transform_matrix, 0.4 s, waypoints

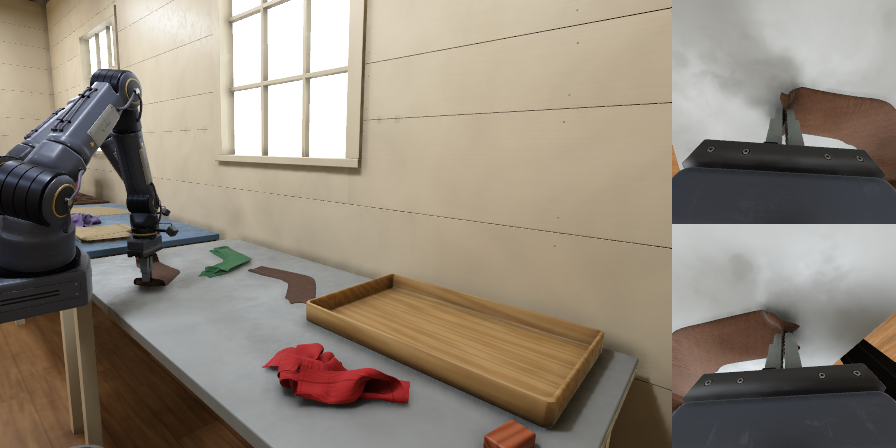R 341 6 840, 0 0 -100, -75 -66 0, 3. L 449 297 839, 0 -1 -100, 13 -99 1, 4. Base. Camera -81 -1177 1208, 71 69 -17, 70 -72 3
right matrix: 0.659 -0.752 -0.004 0.341 -0.752 -0.659 0.000 0.006 -0.003 0.003 -1.000 0.840; gripper: 0.003
left matrix: 0.991 0.132 -0.001 0.449 0.132 -0.991 -0.015 0.297 -0.003 0.015 -1.000 0.839; gripper: 0.004
base: 0.000 0.000 0.000

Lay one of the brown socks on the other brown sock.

right matrix: 0.666 -0.746 -0.003 0.403 -0.746 -0.666 0.003 -0.053 -0.004 0.000 -1.000 0.940; gripper: 0.006
left matrix: 0.991 0.131 0.000 0.507 0.131 -0.991 -0.015 0.238 -0.002 0.015 -1.000 0.939; gripper: 0.006
